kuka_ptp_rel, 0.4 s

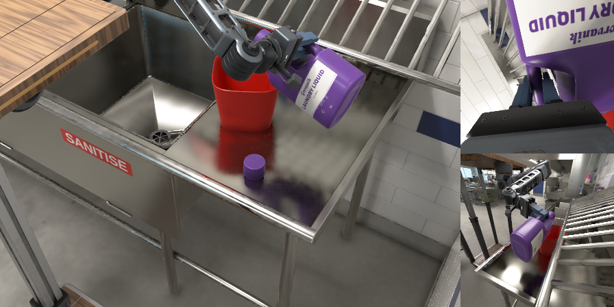R joints -2 110 110 115 154 86 -14, 837 -404 1190, 93 -25 -25, -19 25 -95, 24. Torso joints 390. Camera -140 -819 1891, 58 38 -72, 54 -84 -1

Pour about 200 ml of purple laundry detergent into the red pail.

GRIP(1.4)
